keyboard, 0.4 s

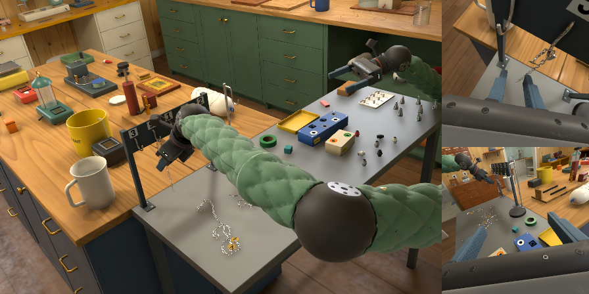R 328 593 1297, -96 19 -23, -24 -2 97, 110. L -237 637 980, -53 77 35, 54 0 84, 30. Camera 799, -6 52 85, 99 12 0

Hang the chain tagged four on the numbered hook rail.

L> d7 f1 s6 z3
